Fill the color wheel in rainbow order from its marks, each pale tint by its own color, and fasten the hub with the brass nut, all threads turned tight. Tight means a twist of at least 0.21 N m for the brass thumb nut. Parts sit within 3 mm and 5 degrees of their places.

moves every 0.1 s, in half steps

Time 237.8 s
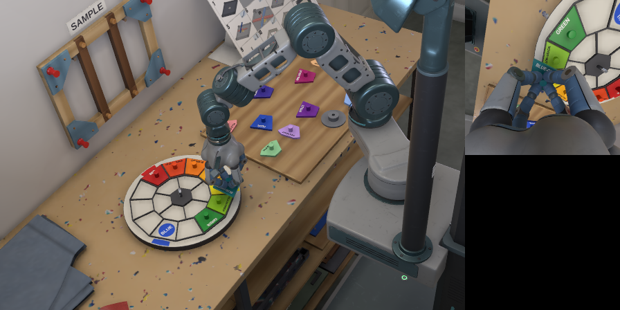C546 R455827535501600500440500580009t500487656i515500656m500515656r486500656e511724547

R394500413499418502500
R400502419499420502500
R416512433499430502500
R439524449500444500500
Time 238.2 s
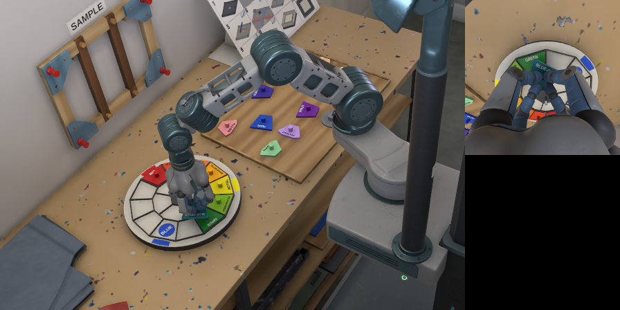C546 R433827517500600500405500533009t500487656i515500656m500515656r486500656e493732536

R464528469499462502500
R480530485499480502500
R493526496499492502500
R498522499
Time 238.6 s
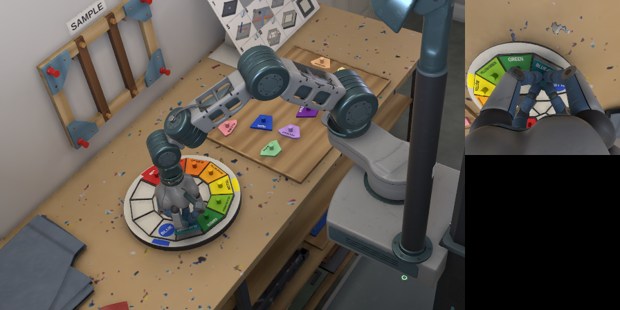C546 R425834511500600500400500508009t500487656i515500656m500515656r486500656e486737532

R502514501
hold
hold
R500500500
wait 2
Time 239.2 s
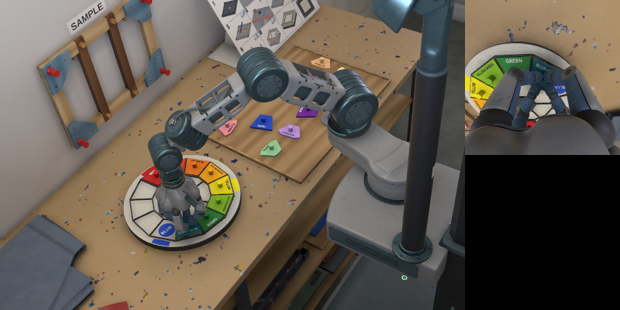C546 R425836511500600500400500508009t500487656i515500656m500515656r486500656e486738532

hold
R502504501
R502508501
R501512503
R499512502e499510502
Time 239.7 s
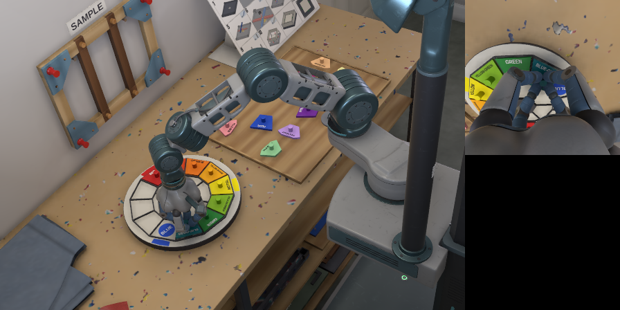C546 R425837511500600500400500508009t500487656i515500656m500515656r486500656e486738532

R500510500e501514503
R500508500e498506499
R500504500e498502499
hold
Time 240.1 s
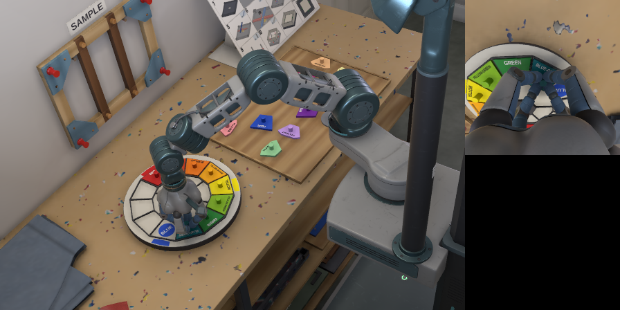C546 R425839511500600500400500509009t500487656i515500656m500515656r486500656e486740532

R500504500
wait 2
R500502500t500503499i495500498m500495498r505500498
R500498500t500501500i499500500m500501500r499500500
R500492500t500498500i502500500m500502500r498500500
R500482500t500496500i504500500m500504500r496500500
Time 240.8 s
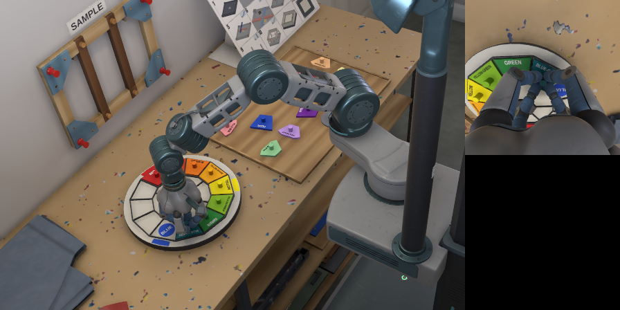C546 R425838511500600500400500509011t500486657i516500657m500516657r485500656e486739532

R500464500t500487500i511500500m500510500r489500500
R503454503t500483500i515500500m500515500r487500501
R508460515t500488501i510500501m500511501r489500501
R517474531500502500500
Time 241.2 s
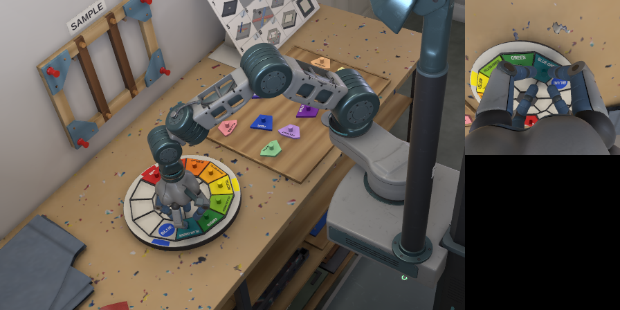C546 R426830512500600500400500508040t500470657i529500657m500529657r473500657e489736533

R529488553500508500500
R539496574500514500500i501500500
R550500594501520498500r499500500
R558500607501524498500
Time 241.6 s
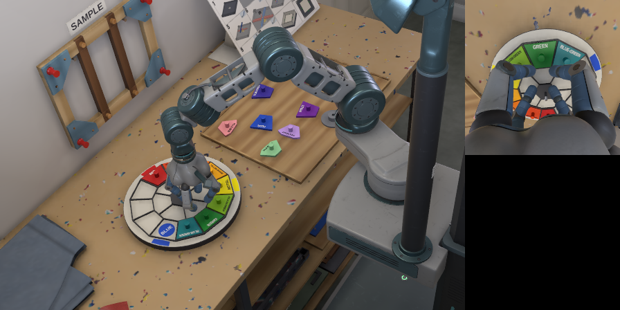C546 R434829527500600500402500518042t500469658i530500657m500530658r470500657e497731542

R562500614500526500500
R564498615500526500500
R562498614500526500500
R562500614501526498500e559490553
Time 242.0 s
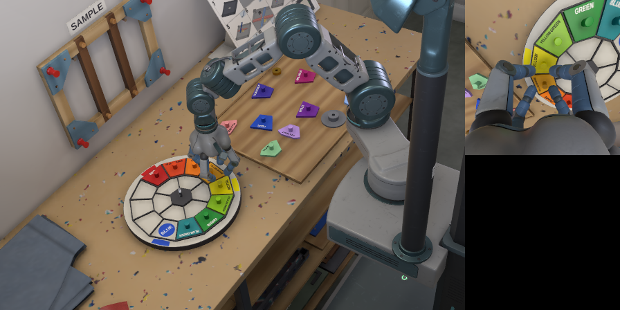C546 R447829551499600500407499536042t500469658i530500657m500530658r470500657e509726554

R562500614501526498500
R562500614500526500500
R560500614500526500500
R562500614501526498500
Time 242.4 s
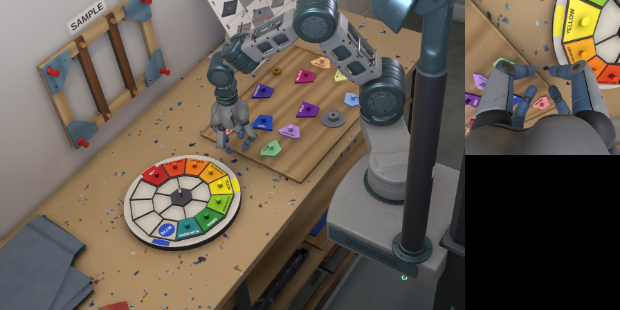C546 R460829575499600500415500553042t500469658i530500657m500530658r470500657e520724564

R562500614501524498500
R561502610500524500500
R554504599500524500500
R546510584500522500500
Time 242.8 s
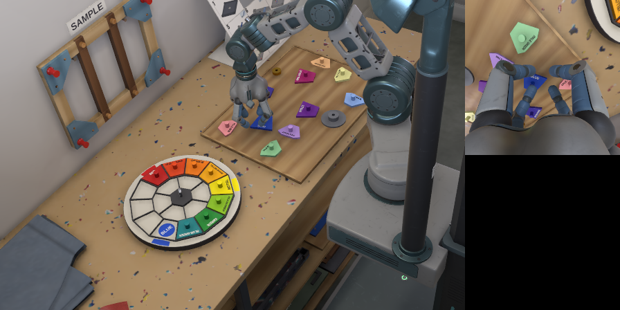C546 R472829596500600500425500566042t500469658i530500657m500530658r470500657e528724574

R533520561501518498500
R523528541503512499500e503520522
R510528522502506501500e500516515
R504524508e496508507
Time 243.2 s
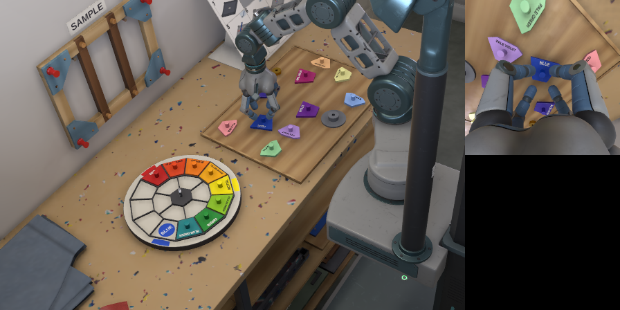C546 R478833608500600500433500574042t500469658i530500657m500530658r470500657e529727579

R498514499e495506503
R501508498
R502502501
hold
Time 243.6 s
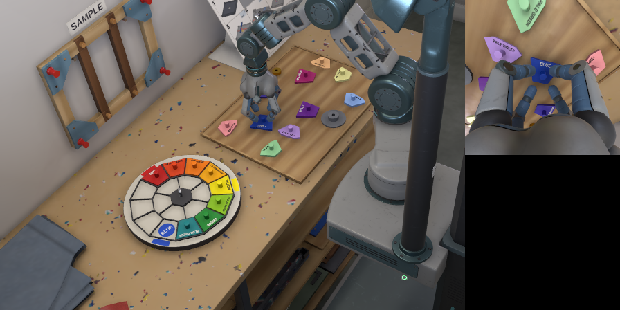C546 R478836609500600500433500574042t500469658i530500657m500530658r470500657e528728579

hold
hold
hold
R498516499t500512500i489500500m500488500r511500500
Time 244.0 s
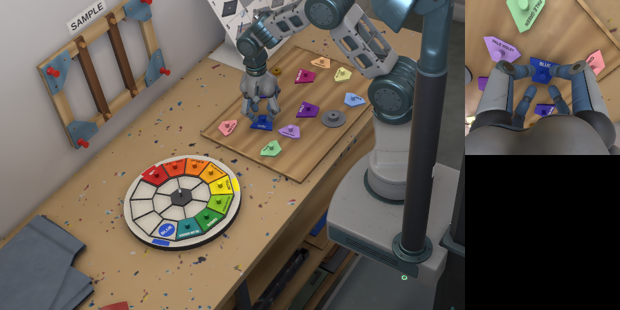C546 R478836609500600500433500574042t500470658i530500657m500530658r470500657e528728579

R498530499
R498528499t500513500i488500500m500487500r512500500
R500516500t500506500m500494500
R500506500t500505500i495500500m500494500r505500500
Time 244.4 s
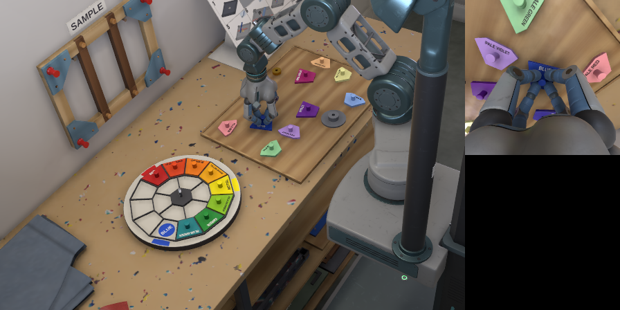C546 R478841608500600500433500574014t500484658i518500657m500517658r483500657e526730580

Rt500502499i499500499m500498499r501500499
Rt500504498i495500498m500494497r505500498
Rt500507496i491500495m500490494r509500495
Rt500508496i489500495m500488494r511500495
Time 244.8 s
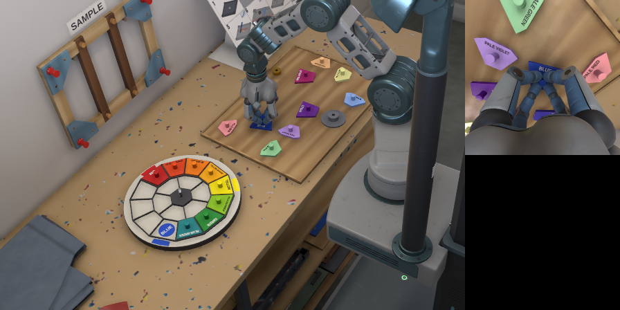C546 R478842608500600500433500574009t500486657i514500656m500514656r485500656e526730580

R500498500
R500492500i492500496m500490495
R500484500
R501468498
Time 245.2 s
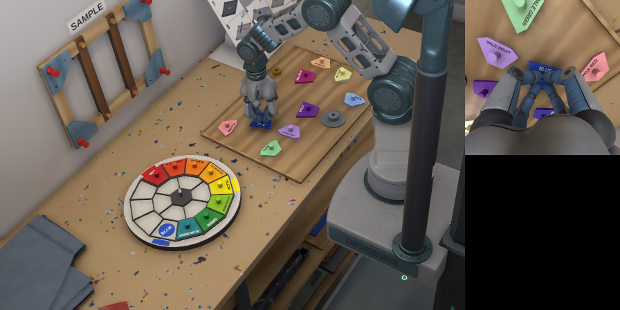C546 R478839608500600500433500574009t500486657i514500656m500514656r485500656e526730580

R497454497
R490448486
R479450472
R466462449
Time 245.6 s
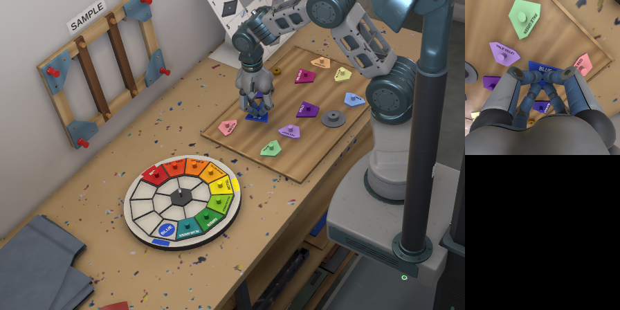C546 R475829604500600500433500575009t500486657i514500656m500514656r485500656e529725576

R453478430
R440490413
R431498402
R425500394i491500495
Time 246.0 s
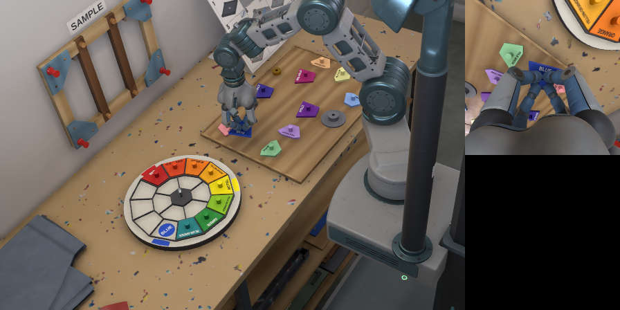C546 R462827585500600500433500574009t500486657i514500656m500514656r485500656e522724569

R426500392e450510459
R426500392e448516458
R427500393
R426500392
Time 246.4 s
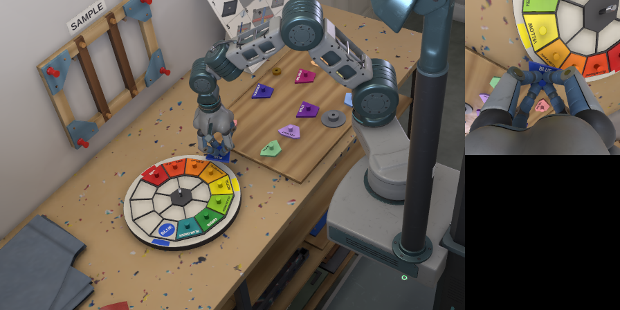C546 R446827562500600500433500574009t500486657i514500656m500514656r485500656e511727560

R426500392
R427500394
R427500394
R425500394
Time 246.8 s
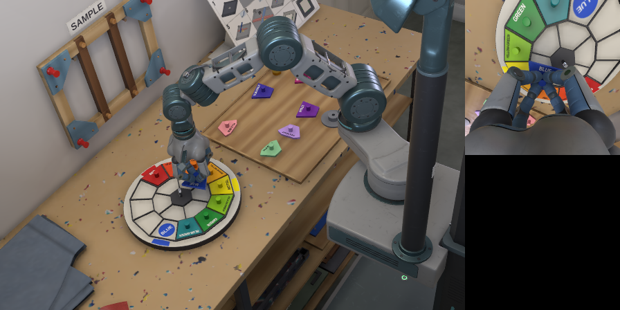C546 R430827540500600500433500574009t500486657i514500656m500514656r485500656e497731549

R427500393
R430502398e439540442
R434504405
R447512424
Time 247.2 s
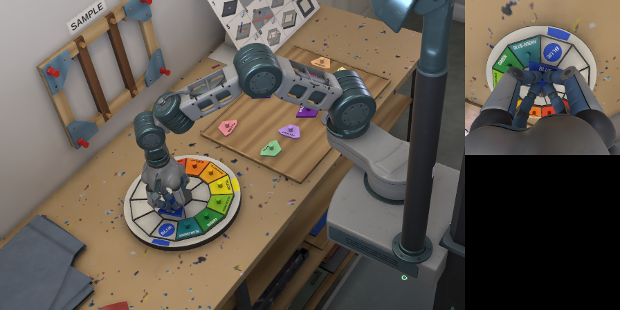C546 R416827519500600500433500574009t500486657i514500656m500514656r485500656e483738536

R458522440
R474528462
R487530481
R496526494
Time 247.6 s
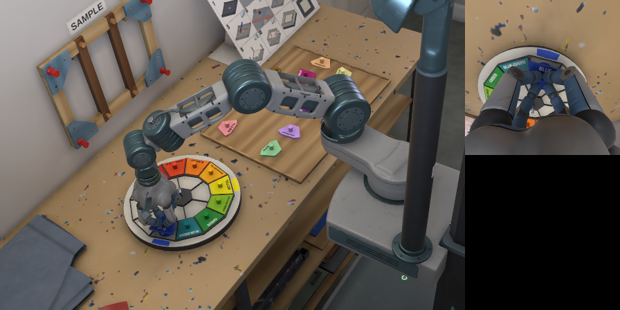C546 R411833511500600500433500574009t500486657i514500656m500514656r485500656e476744530

R498520499
R499512502t500506497i490500495m499491496
R502506501
R502502501
